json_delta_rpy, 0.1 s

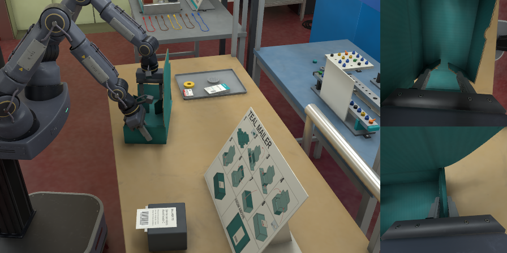R 544 -89 35, 44 3 -90, 4 -100 -1, 17. L 527 124 84, 1 0 -100, -100 -1 -1, 66. Base. Camera 798 -1393 977, -6 82 -56, 100 7 0

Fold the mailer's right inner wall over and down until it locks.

{"right": {"grip": 0.09}, "left": {"grip": 0.59}}
